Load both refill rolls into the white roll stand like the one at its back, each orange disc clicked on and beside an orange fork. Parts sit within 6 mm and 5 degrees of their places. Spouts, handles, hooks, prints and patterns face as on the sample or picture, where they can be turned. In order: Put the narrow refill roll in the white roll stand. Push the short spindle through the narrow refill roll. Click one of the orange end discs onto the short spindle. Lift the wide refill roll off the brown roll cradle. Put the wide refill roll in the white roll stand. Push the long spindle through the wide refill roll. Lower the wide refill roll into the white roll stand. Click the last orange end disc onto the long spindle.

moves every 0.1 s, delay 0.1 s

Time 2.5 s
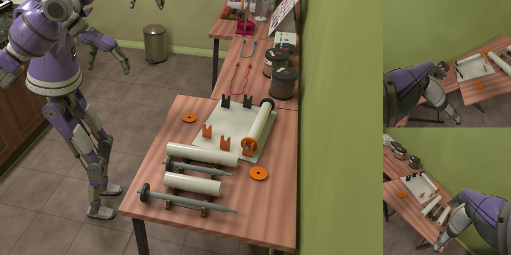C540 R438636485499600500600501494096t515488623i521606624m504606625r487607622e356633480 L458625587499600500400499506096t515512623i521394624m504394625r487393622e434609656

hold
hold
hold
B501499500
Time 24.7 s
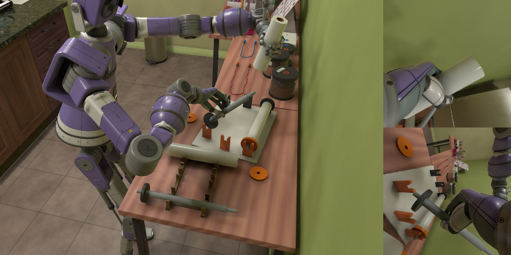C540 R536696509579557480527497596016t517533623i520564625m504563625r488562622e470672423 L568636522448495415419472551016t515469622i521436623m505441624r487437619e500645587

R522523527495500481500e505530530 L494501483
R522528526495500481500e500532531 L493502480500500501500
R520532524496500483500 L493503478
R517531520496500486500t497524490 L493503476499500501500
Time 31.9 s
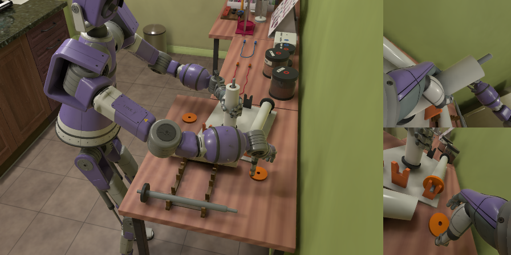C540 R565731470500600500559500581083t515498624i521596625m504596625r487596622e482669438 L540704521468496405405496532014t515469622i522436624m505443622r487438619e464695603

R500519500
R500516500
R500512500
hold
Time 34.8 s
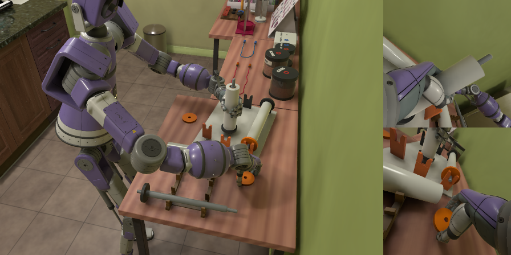C540 R552739464500600500559499581061t515507625i521582625m504583625r487579622e471673425 L540704522468496405405496532014t516469622i522436624m505443622r487438619e464695603

Rt501516499i499493499m500499499
Rt502530496i499487498m500496499
Rt502535494i499482497m500491498
hold
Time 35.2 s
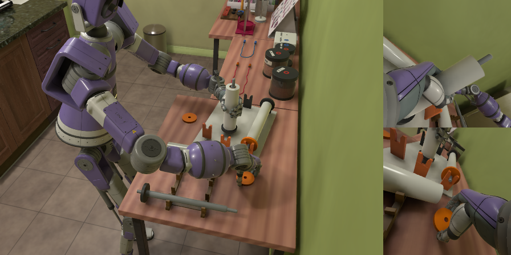C540 R552739464500600500559500581059t515509624i521582625m504584625r487578622e471673425 L540704521468496405405496532014t515469622i522436624m505443622r487438619e464695603

Rt502534493i499477496m501487498r500497500
hold
R500493500
R500481500
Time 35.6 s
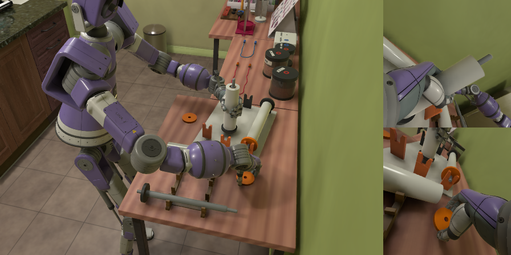C540 R552739464500600500559500581058t515510624i521582625m503583625r487576622e471672425 L540704521468496405405496532014t515469622i522436624m505443622r487438619e464695603

R502464504
R504453509
R505447514500499500500e508476495
R506446517
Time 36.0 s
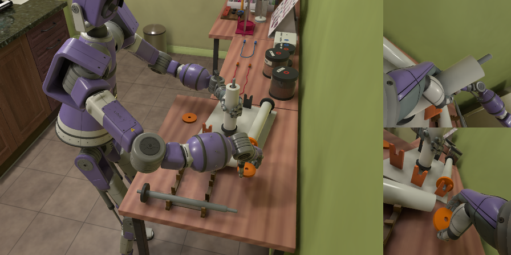C540 R553723466500600500559500581058t515510624i521582625m504583625r487576622e472665421 L540704521468496405405497532014t515469622i522436624m505443622r487438619e464695603

R506447520500499500500
R506449523500498500500
R506449526
R505452527500499501500
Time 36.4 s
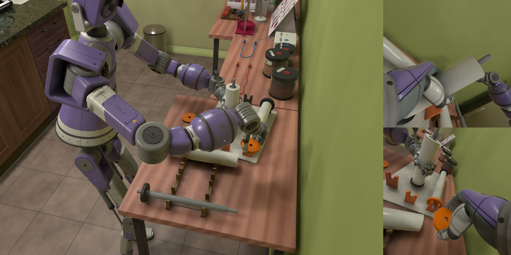C540 R556698476500600500557500582058t515510624i521582625m504583625r487576622e478656424 L540704521468496405405496532014t515469622i522436624m505443622r487438619e464695603

R504452532500498500500e517477515
R503456534500498500500e517477517
R500458538501498500500e516479519
R497461540501497500500
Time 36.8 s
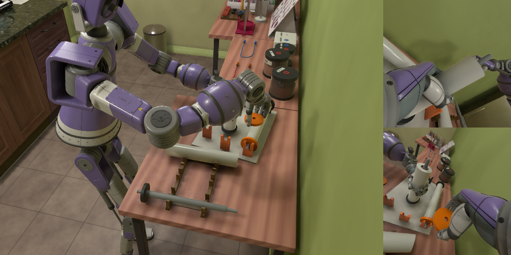C540 R557681489500600500555500583058t515510624i521582625m504583625r487576622e485647431 L540704521468496405405496532014t515469622i522436624m505443622r487438619e464695603

R493463543500497500500
R490468545500497500500
R485473547500497500500
R480480547500497500500
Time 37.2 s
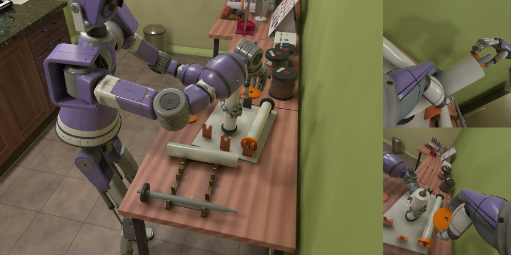C540 R553664510500600500551500586058t515510624i521582625m504583625r487576622e491640441 L540704521468496405405496532014t515469622i522436624m505443622r487438619e464695603

R477489546e507492517
R475498542501498500500e505496513
R480506530501498500500
R488509517
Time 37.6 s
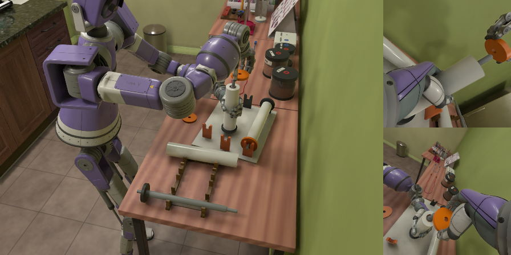C540 R544662526500600500548500588058t515510624i521582625m504583625r487576622e493638447 L540704522468496405405496532014t515469622i522436624m505443622r487438619e464695603

R494509509500499500500
R498504503
R499501500
hold
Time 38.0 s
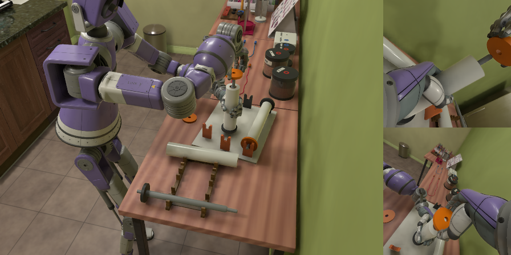C540 R542665529501600500548500588058t515510624i521582625m504583625r487576622e493639448 L540704521468496405405496532014t515469622i522436624m505443622r487438619e464695603

hold
R502504500
R503509500500500501500
R502510500t501534493
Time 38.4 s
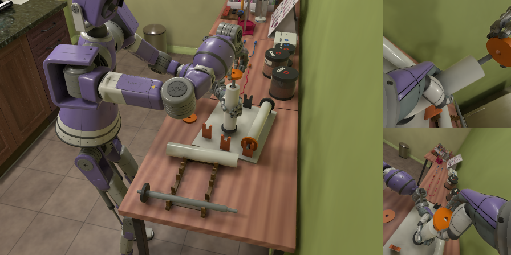C540 R542667529500600500548500588058t515510624i521582625m504583625r487576622e493640448 L540704521468496405405496532014t515469622i522436624m505443622r487438619e464695603

R501508500
R500507500
R500507500
hold
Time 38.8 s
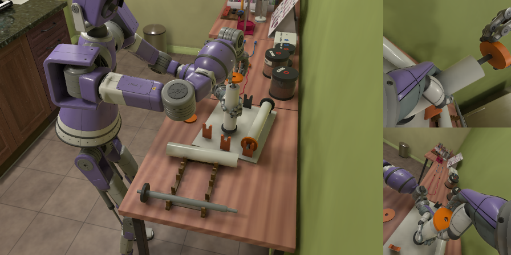C540 R543670529500600500548500588058t515510624i522582625m504583625r487576622e493642448 L540704521468496405405496532014t515469622i522436624m505443622r487438619e464695603

hold
hold
R500505500
R500510500
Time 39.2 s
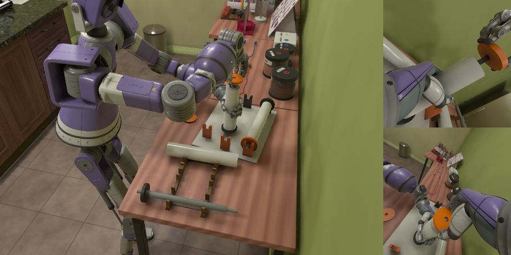C540 R543671529500600500548500588058t515510624i522582625m504583625r487576622e493642448 L540704522468496405405496532014t515469622i522436624m505443622r487438619e464695603

R499513500
R499513500
R500512500
R500509500
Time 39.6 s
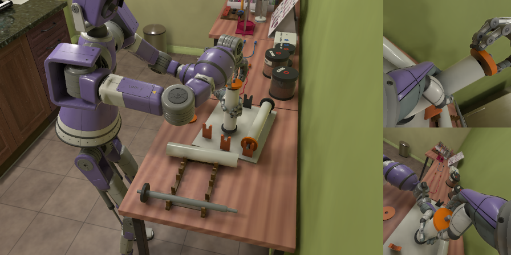C540 R542676529500600500547500588058t515510624i522582625m504583625r487576622e493645447 L540704521468496405405496532014t515469622i522436624m505443622r487438619e464695603

R500507500
R500509500r500495499
R500511499499500501500
R500512499
